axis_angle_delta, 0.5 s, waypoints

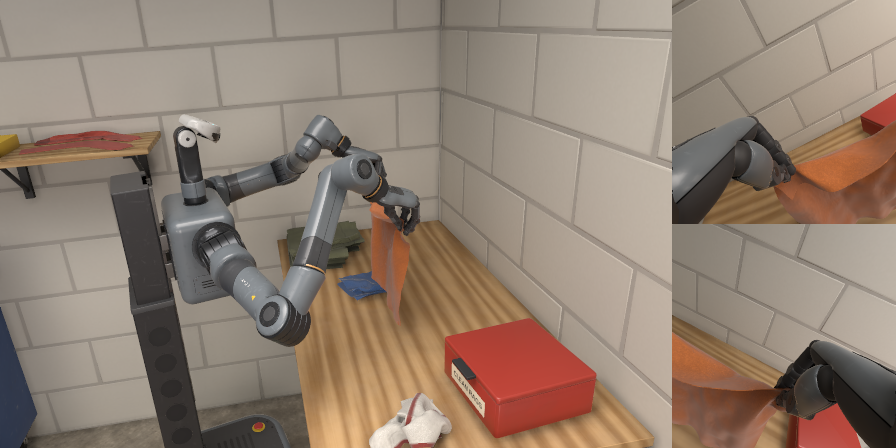R 494 -370 357, 18 23 -96, 97 -21 13, 0, tips 14 42 123, 24 49 124, 6 52 126, -13 47 121. L 533 -141 383, 13 -22 -97, -97 15 -17, 0, tips 12 -43 123, 23 -44 123, 6 -55 127, -13 -48 121. Base. Camera -80 -1425 844, 33 87 -37, 92 -38 -6

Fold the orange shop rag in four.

right position: -2.5 -1.0 0.3; rotation: -0.82 0.06 0.57 9.0; thumb: 1.0 3.7 -2.1; index: -0.2 -2.4 -1.3; middle: 0.0 -1.6 -0.9; ring: -0.1 0.1 0.0
left position: -2.7 0.1 -2.3; rotation: 0.58 0.08 -0.81 6.1; thumb: 1.1 -4.0 -2.3; index: -0.1 2.0 -1.1; middle: 0.0 1.8 -0.9; ring: 0.0 0.0 0.0
base: 0.0 0.0 0.0
